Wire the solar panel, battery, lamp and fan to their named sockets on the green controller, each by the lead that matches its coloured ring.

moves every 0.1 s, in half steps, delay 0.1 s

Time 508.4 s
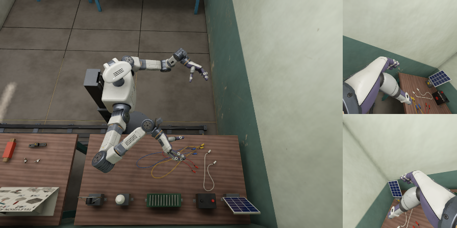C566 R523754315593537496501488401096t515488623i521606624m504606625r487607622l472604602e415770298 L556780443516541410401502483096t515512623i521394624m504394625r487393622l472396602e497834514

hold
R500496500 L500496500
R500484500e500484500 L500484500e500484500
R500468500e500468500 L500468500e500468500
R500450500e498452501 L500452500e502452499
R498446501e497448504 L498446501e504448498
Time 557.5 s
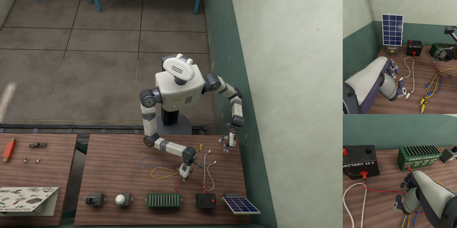C566 R545857291538592489443515419012t517528606i517566607m506544574r490540566l479539560e474844353 L600834338442579479467500594011t517471606i518435608m506457574r490460566l478461560e637833444

R551500526495458498500e479482472
R550502524495458498500e483482475
R550502524496460497500e494490488
R550502524496460497500
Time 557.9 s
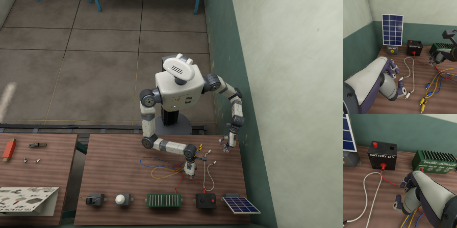C566 R555857297541591498468512406012t517528606i517566607m506544574r490540566l479539560e471841349 L600834338442579479467500594011t517471606i518435608m506457574r490460566l478461560e637833444

R550502524495458498500
R552504523495458498500
R550508524496458497500
R552510523495460496500
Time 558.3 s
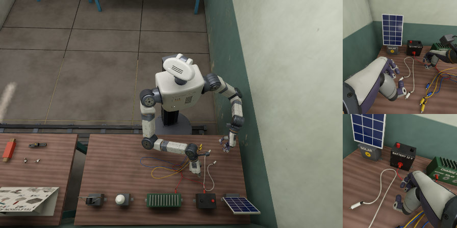C566 R565858302541591506496509400012t517528606i517566607m506544574r490540566l479539560e471840348 L600834338442579479467500594011t517471606i518435608m506457574r490460566l478461560e637833444

R549510522495460496500
R551512521495460496500
R548514520497458495500e507486483
R549518522497458495500
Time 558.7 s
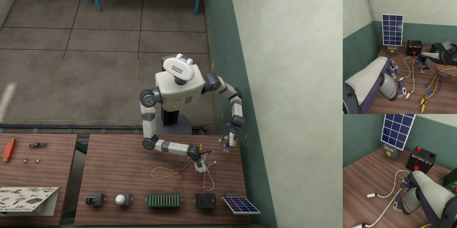C566 R576860307540591515524506403012t517528606i517566607m506544574r490540566l479539560e473839346 L600834338442579479467500594011t517471606i518435608m506457574r490460566l478461560e637833444

R548520518497458495500
R548524520497458495500
R542526517497462495500
R534528514498466496500
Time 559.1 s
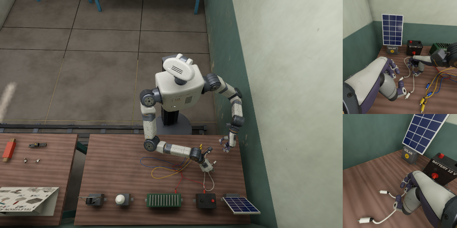C566 R585864311537590525551503414012t517528606i517566607m506544574r490540566l479539560e476836343 L600834338442579479467500594011t517471606i518435608m506457574r490460566l478461560e637833444

R520520508498478496500
R511512503499488498500
hold
R501502502500498500500
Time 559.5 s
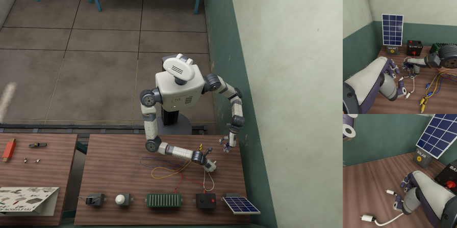C566 R590868313534589530565500424012t517528606i517566607m506544574r490540566l479539560e478835342 L600834338442579479467500594011t517471606i518435608m506457574r490460566l478461560e637833444

R501500502
hold
hold
R514514506
R528526511
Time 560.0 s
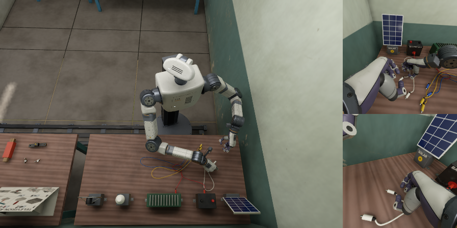C566 R590868314534589530566500425012t517528606i517566607m506544574r490540566l479539560e479835342 L600834338442579479467500594011t517471606i518435608m506457574r490460566l478461560e637833444

R532536515501498497500
R525536510
R515534508
R509528504
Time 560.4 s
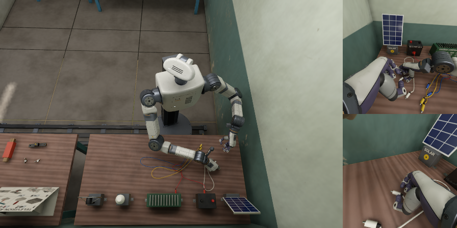C566 R596875316534589531567500425012t517528606i517566607m506544574r490540566l479539560e483836344 L600834338442579479467500594011t517471606i518435608m506457574r490460566l478461560e637833444

R505524504
R501518502
R500512500
hold
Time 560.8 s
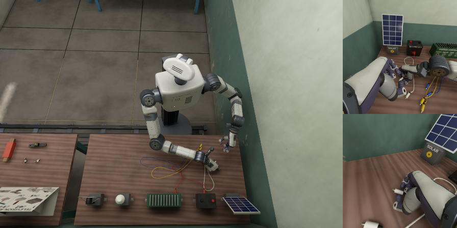C566 R597879317534589530566500425012t517528606i517566607m506544574r490540566l479539560e485837346 L600834338442579479467500594011t517471606i518435608m506457574r490460566l478461560e637833444

hold
Rt500505500i500495500
hold
Ri501495500
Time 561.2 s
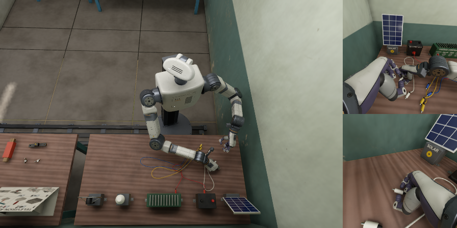C566 R597880317534589530566500425009t518530606i518564608m506544574r490540566l479539560e485838346 L600834338442579479467500594011t517471606i518435608m506457574r490460566l478461560e637833444

Ri501495500
Rt500501500i501495500
Rt500502500i500495500
Rt500503500i500495500
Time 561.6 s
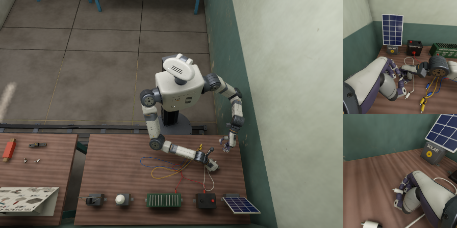C566 R597880317534589530566500425003t518533606i519558608m506544574r490540566l479539560e485838346 L600834338442579479467500594011t517471606i518435608m506457574r490460566l478461560e637833444

Rt500502498i500497498l500500499
Rt501510494i502490493m500500498r500500498l500500498
Rt502517489i504483488m500500497r500500497l500500497
Rt502518490i504483489m500500497
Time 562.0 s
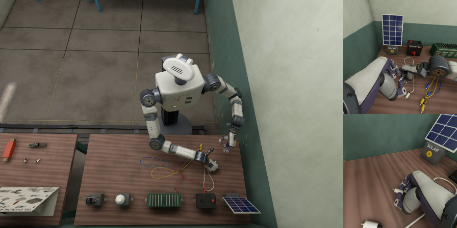C566 R597880317534589530566500425000t518535605i519556607m506544573r490540565l479539559e485838346 L600834338442579479467500594011t517471606i518435608m506457574r490460566l478461560e637833444

Rt502513493i503487492m500500497r500500497l501501497
Rt501508496i502491495m500500497r500500497
Rm500500497l501501498
Rm500500497r500500497l500500498
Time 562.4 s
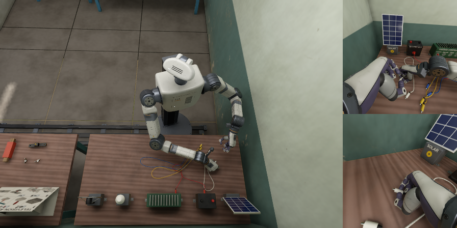C566 R597880317534589530566500425000t518535605i519556607m506544569r490540561l479540555e485838346 L600834338442579479467500594011t517471606i518435608m506457574r490460566l478461560e637833444

hold
R498496501500502500500m500500497r500501497l500500498
R497486499501506502500
R488474499501516502500m501500497l500501498
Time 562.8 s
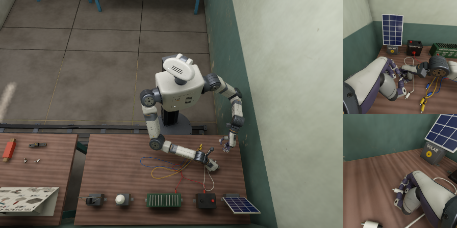C566 R597879317535589530566500425000t518535606i520556607m506544566r491541558l479540553e485838346 L600834338442579479467500594011t517471606i518435608m506457574r490460566l478461560e637833444

R477460494502528504500t500510495i501489494m500501498r499501498
R457456491502538504500t501511495m500501498e471514510
R439456486504542503500t501512494i502488493r499501499l500501499e461514511
R427464484505544504500t502515492i503486491r500502499
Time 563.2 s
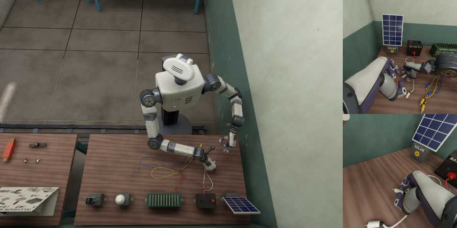C566 R591872315538589524549502413000t518535606i519556608m506545563r490542556l478541551e482839348 L600834338442579479467500594011t517471606i518435608m506457574r490460566l478461560e637833444

R422472484505542504500t502517490i504484489
R419478483505540504500t502519489i504482488
R418484484505540504500t503521487i505480486
R417486482505542504500t503523485i505478483
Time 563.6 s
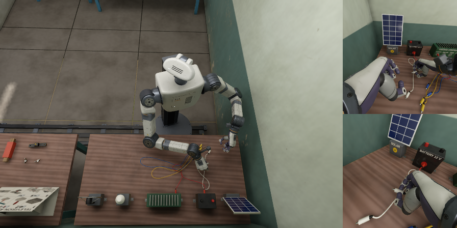C566 R575866311542590515522506403000t518535606i519556608m506545562r490543555l478542551e473843351 L600834338442579479467500594011t517471606i518435608m506457574r490460566l478461560e637833444

R417490482504542503500e462510517
R418492479505542502500e463508515
R416494480505540502500
R418494479505540502500
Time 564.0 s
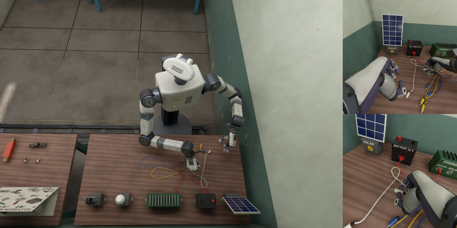C566 R559864307544590505493509401000t518535606i519556608m506545562r490543555l478542551e465845355 L600834338442579479467500594011t517471606i518435608m506457574r490460566l478461560e637833444

R418496479505542502500
R418498479505542502500
R418498479505540502500e473504514
R418500481505540502500t503522486i505479484e472502512
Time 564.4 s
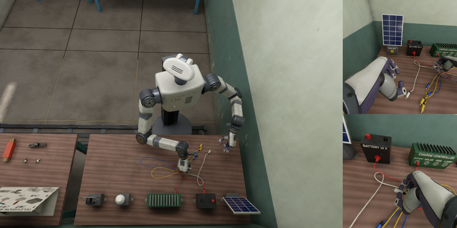C566 R542863303543590496466512407000t518535606i519556608m506545562r490543555l478542551e459847359 L600834338442579479467500594011t517471606i518435608m506457574r490460566l478461560e637833444

R419500478504542500500t502519488i504481486e475502513
R419502478504542500500t501515491i503484489m500501499r500501499l500500499e478502514
R418502477504542500500t501511494i503488492
R418504477504542500500i502489493
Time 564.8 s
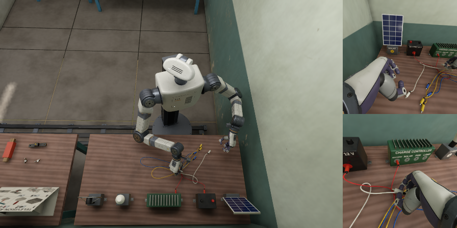C566 R526863298541590487441515421000t518535606i519556608m506545562r490544555l478542550e454848362 L600834338442579479467500594011t517471606i518435608m506457574r490460566l478461560e637833444

R418504477504540500500l500500501
R419506474504540498500m500499501r499499501
R421506473504540498500e485500505
R421508473505542497500e487498502
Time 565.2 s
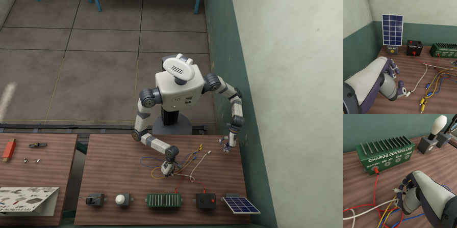C566 R509864293538590478421518441000t518535606i519556608m506545562r490543555l478542551e450848365 L600834338442579479467500594011t517471606i518435608m506457574r490460566l478461560e637833444

R422508470505542497500e489498501
R423510468503542496500e494498501
R424512465503542496500
R426514461503542496500
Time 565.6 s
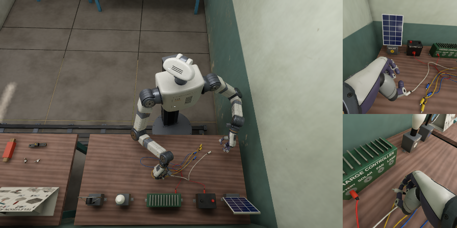C566 R494866286532590470408522466000t518535606i519556608m506545562r489543556l477542551e448848365 L600834338442579479467500594011t517471606i518435608m506457574r490460566l478461560e637833444

R431516457503540496500
R441518456501540497500
R459516456501536497500
R479514463502528499500t501512494i502487492
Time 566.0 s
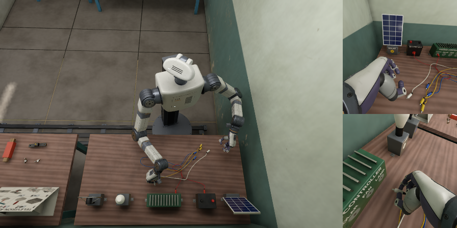C566 R480869278526590464403525493000t518535606i519556608m506545563r489543556l477542551e450847364 L600834338442579479467500594011t517471606i518435608m506457574r490460566l478461560e637833444

R490508476502518499500t501511495i502488493
R496504488500510500500
Rt501511494
R500500500
